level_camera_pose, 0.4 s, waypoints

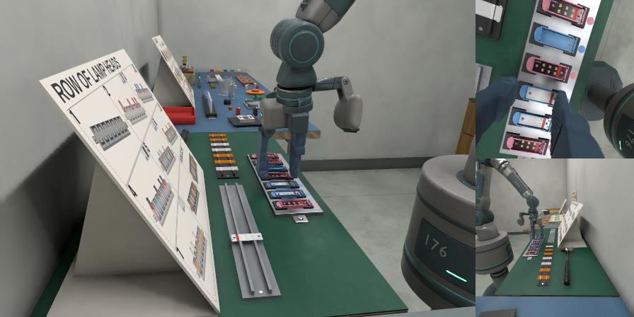R 114 268 652, 6 99 14, 99 -8 13, 49. Base. Camera 310, 1 35 94, 100 -2 0
R529567413506599514599492513049 B500500500

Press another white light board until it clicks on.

R523568413490587548599503516049
